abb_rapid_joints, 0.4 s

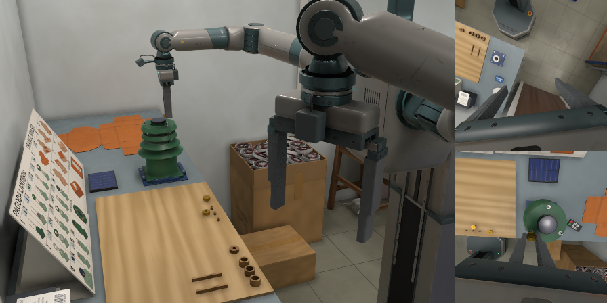R joints 106 78 -104 85 -86 92 11, 531 -638 259, -1 1 -100, -6 -100 -1, 24. L joints 126 72 -100 106 -72 110 -111, 479 476 438, 0 0 -100, -54 84 0, 128. Torso joints 765. Base. Camera 748 1001 770, -24 -90 -38, -96 26 -2
T_ROB_R: MoveAbsJ [106.2,77.5,-104.2,85.4,-86.2,92.0,11.1], vmax, fine, tool0;
T_ROB_R: g_MoveTo 23.9;
T_ROB_L: MoveAbsJ [126.1,72.2,-99.6,106.4,-72.2,110.2,-110.6], vmax, fine, tool0;
T_ROB_L: g_MoveTo 128.0;
Set_torso [764.7];
Set_base [0.0,0.0,0.0];

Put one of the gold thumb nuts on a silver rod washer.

T_ROB_R: MoveAbsJ [105.8,77.5,-104.3,85.4,-86.7,91.3,11.0], vmax, fine, tool0;
T_ROB_R: g_MoveTo 0.0;
